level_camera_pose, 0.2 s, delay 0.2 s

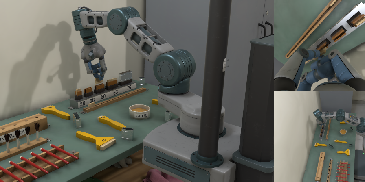R -160 508 1668, 20 97 11, -75 8 66, 0, tips 0 -10 158, -15 0 128, 0 8 157, 23 0 97. Base. Camera 615, 1 33 95, 100 -2 0
R460627667520597511425508566000t500500500i500500500m500500500r500500500 B500500500

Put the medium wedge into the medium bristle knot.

R460629667519597511425507566000t500507496i497500497m500490494r501500502
